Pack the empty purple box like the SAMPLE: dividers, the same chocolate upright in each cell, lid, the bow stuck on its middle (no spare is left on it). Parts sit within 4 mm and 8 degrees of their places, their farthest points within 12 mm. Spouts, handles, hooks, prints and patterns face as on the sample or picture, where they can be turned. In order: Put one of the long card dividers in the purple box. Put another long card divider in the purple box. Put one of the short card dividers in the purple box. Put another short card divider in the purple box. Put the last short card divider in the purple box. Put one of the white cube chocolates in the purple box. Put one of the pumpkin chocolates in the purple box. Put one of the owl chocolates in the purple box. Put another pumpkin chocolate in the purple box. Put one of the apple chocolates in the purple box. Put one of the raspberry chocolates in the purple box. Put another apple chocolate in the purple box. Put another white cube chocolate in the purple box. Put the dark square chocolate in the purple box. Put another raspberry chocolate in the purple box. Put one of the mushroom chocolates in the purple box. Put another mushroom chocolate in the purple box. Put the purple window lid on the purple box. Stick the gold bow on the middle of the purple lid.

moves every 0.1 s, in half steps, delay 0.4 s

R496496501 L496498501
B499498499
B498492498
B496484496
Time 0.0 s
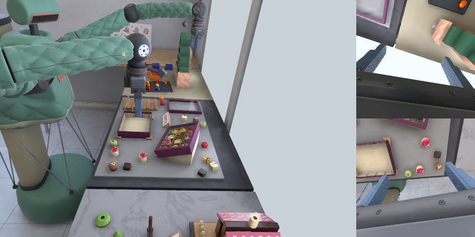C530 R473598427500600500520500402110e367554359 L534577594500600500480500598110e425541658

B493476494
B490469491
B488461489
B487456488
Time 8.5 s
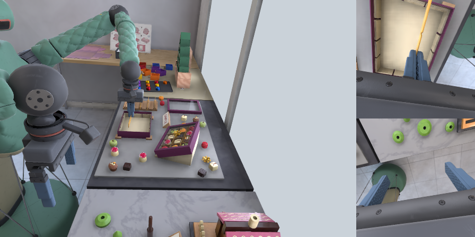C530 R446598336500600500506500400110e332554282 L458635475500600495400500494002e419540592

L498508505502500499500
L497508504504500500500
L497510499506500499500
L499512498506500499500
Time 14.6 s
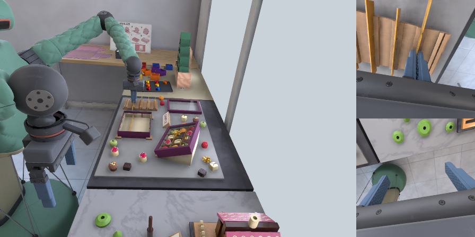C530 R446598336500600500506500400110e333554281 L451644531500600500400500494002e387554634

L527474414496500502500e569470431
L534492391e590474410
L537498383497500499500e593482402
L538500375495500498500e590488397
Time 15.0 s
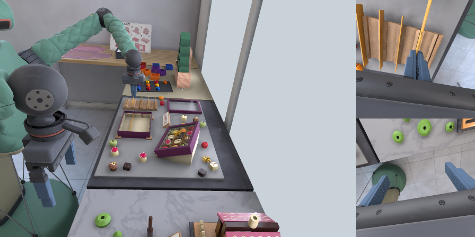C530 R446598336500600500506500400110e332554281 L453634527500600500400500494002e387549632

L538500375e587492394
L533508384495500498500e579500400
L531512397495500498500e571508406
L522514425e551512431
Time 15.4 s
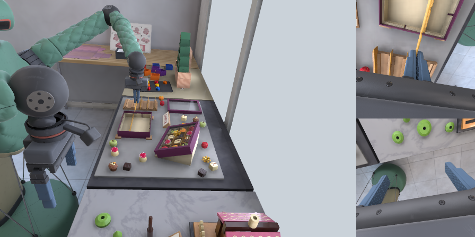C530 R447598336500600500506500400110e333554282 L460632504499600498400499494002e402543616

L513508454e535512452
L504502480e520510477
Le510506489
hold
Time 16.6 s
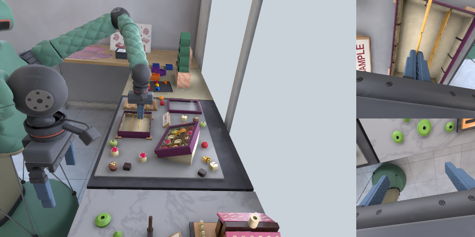C530 R446598335500600500506500400110e332554282 L469638476500600495400500494002e421543590

L499514498507500501500
L500516500504500500500
L499520503
L497522504
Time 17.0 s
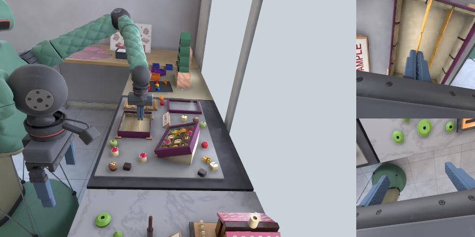C530 R446598336500600500506500400110e332554282 L469640477500600497400500494002e422543590

L496520502
L497512499e511506486
L498504501
L498500501
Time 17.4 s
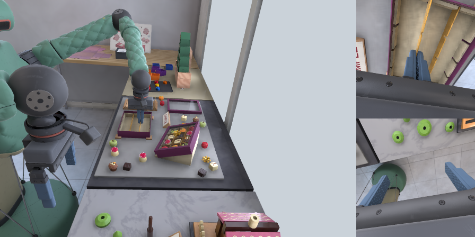C530 R446598336500600500506500400110e332554282 L469644477500600500400500494002e424544587

hold
hold
hold
L499498503500500500512
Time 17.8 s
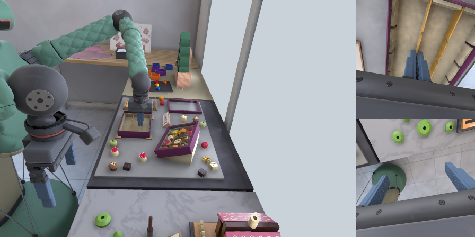C530 R446598336500600500506500400110e332554282 L469647477500600500400500494002e425545586

hold
hold
L496498502
L496490502
L498476501
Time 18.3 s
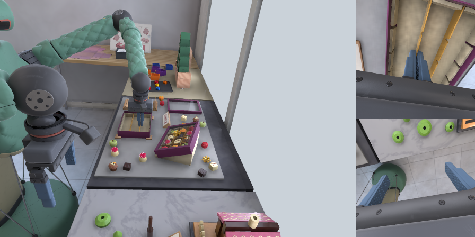C530 R446598336500600500506500400110e332554282 L469647477500600500400500494003e425545586

L499458503
L497444504
L494450520
L492468544
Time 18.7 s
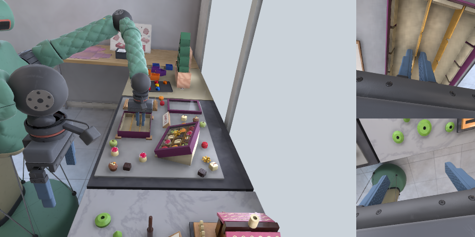C530 R446598336500600500506500400110e332554282 L469647477500600500400500494014e424544586

L488486577e468504558
L485496603e456510579
L483498621e446516590
L482498630e437522596
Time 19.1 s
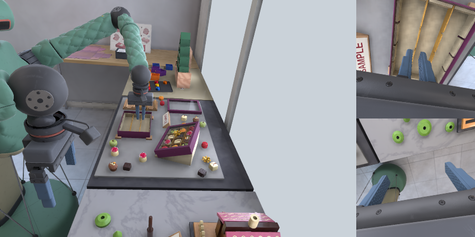C530 R446598336500600500506500400110e332554282 L469638478500600500400500494014e421541588

L481500631500500500500e432526594
L481504627e430530589
L483508617e435532578
L486510591e452530558
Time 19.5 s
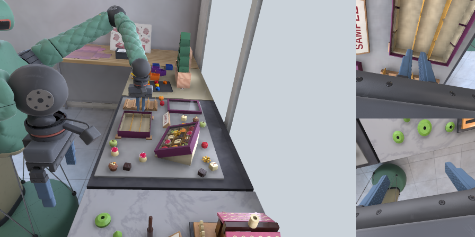C530 R446598336500600500506500400110e332554282 L466636497500600500400500494014e411542605

L490512562e471522536
L494510534
L497504512
hold
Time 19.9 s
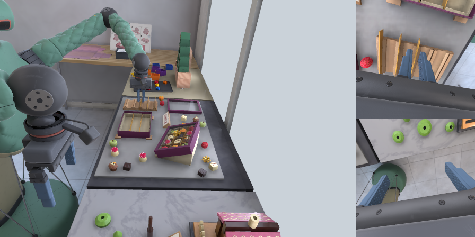C530 R446598336500600500506500400110e332554281 L463637523500600499400500494014e395548625

hold
hold
L497508504
L497520504
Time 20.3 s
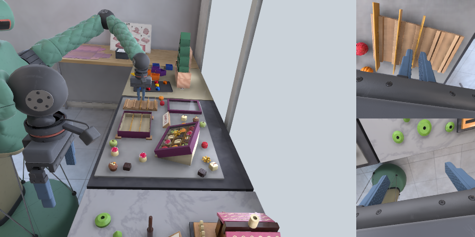C530 R446598336500600500506500400110e332554281 L461640531500600500400500494014e390551631

L499524503
L498520501500500500494
L498510501
L498502501500500500495
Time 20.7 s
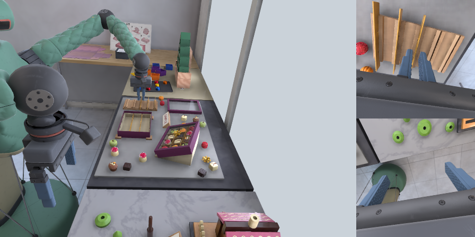C530 R446598336500600500506500400110e333554282 L461640532500600500400500494014e390551631

L498498501499500498497
hold
hold
hold
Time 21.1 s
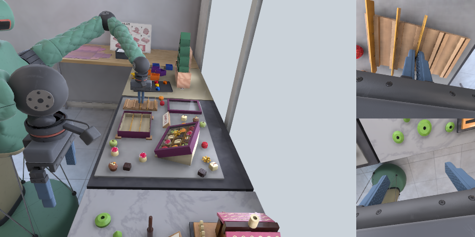C530 R447598336500600500506500400110e332554282 L461645532500600500400500494006e391553631

L496498502500500500497
hold
hold
L499498503
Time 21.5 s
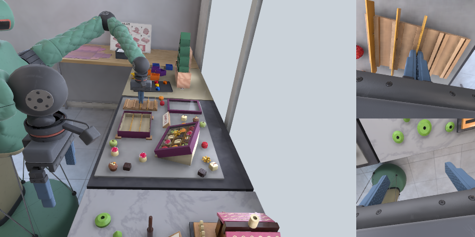C530 R446598336500600500506500400110e332554282 L461645532500600500400500494002e391553631

hold
L498488501
L498472501
L498448492500492500500e501476488
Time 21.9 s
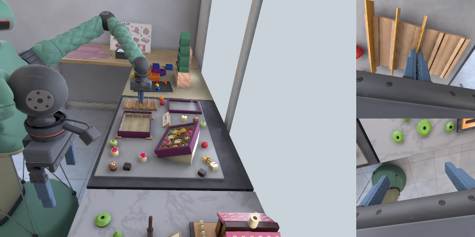C530 R446598336500600500506500400110e332554282 L461645532500600500400500494002e391553631

L499426474498480501500e508460474
L500428440498460501500e526448452
L503454403497434499500e551444425
L503480377497418499500e569442403
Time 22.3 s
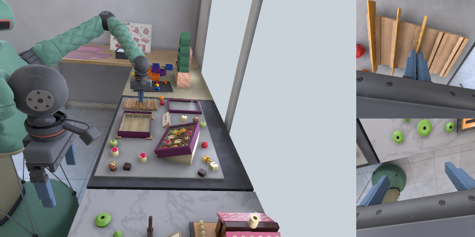C530 R447598336500600500506500400110e332554282 L461642532500600500400500494002e390553631

L504492365496410497500e573440388
L504498365496408495500e568442379
L503502368496406495500e564444370
L503508368496406495500e560446356
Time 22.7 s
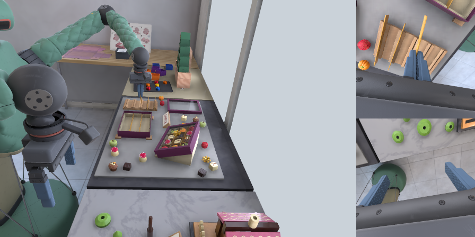C530 R446598336500600500506500400110e332554281 L462630520500600499406500467002e394542622

L503522368496408495500e557452346
L502528388498420496500e547466358
L501524420498440496500e536478390
L501514451498464496500
